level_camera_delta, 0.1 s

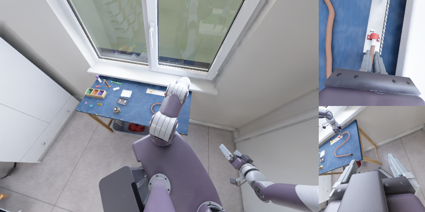R 406 661 86, -2 67 75, 91 32 -27, 94. L 116 870 650, -47 87 18, 22 -8 97, 12. Camera 901, 0 87 50, 100 0 0

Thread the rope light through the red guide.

R500500500500500500500 L489499502500500500488
